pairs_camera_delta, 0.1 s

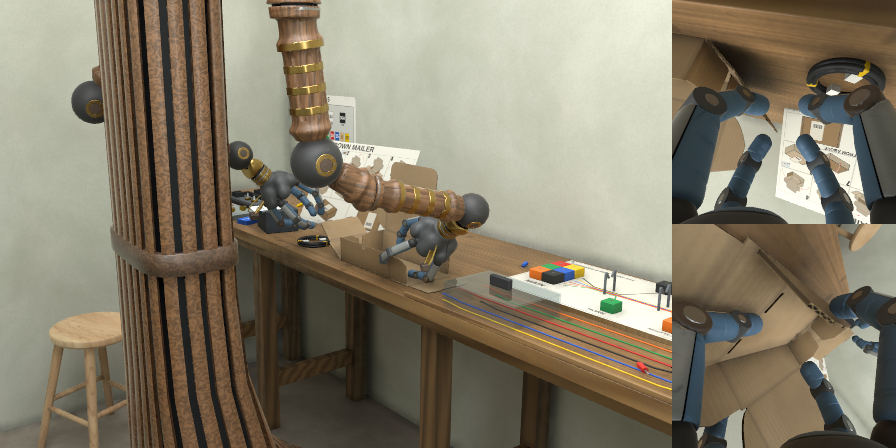R 186 87 1965, -46 42 78, -30 -90 30, 66, tips 0 -43 177, 71 3 178, 0 42 179, -100 -5 178. L -75 -19 2206, 71 62 34, -70 60 39, 50, tips 0 35 178, 34 0 178, 0 -35 179, -35 0 179. Base. Camera 594, -1 -97 -23

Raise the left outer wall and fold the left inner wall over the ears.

R: position x=-1 y=+5 z=+2 rotation rx=+0.4 ry=-0.2 rz=+0.8 grip=+24 thumb thumb_x=+0 thumb_y=-24 thumb_z=+5 index index_x=-8 index_y=-1 index_z=-1 middle middle_x=+0 middle_y=+0 middle_z=+0 ring ring_x=+0 ring_y=+0 ring_z=+0 | L: position x=-1 y=+7 z=-1 rotation rx=+8.4 ry=-3.8 rz=-4.7 grip=-1 thumb thumb_x=+0 thumb_y=-1 thumb_z=+0 index index_x=+0 index_y=+0 index_z=+0 middle middle_x=+0 middle_y=+0 middle_z=+0 ring ring_x=+0 ring_y=+0 ring_z=+1
